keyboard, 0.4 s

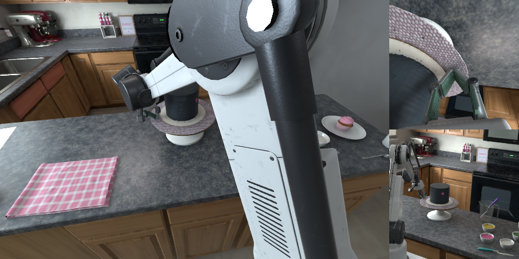R -179 472 650, 17 89 41, -95 26 -17, 0. Base. Camera 614, 0 65 76, 100 0 0

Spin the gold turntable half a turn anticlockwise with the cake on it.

> d49 s49 k1 q3 j5
